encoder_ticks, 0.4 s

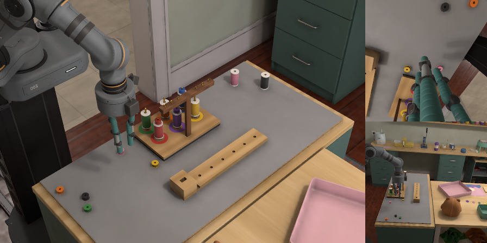R joints 58 -86 34 94 -16 61 36, 490 52 138, 0 0 -100, -42 -91 0, 29. Torso joints 810. Camera 1376 -485 1136, -56 48 -67, 66 75 -2
2709,1069,2430,3118,1862,2746,2458,29,810

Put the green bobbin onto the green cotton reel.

2790,1121,2502,3136,1887,2641,2330,29,810
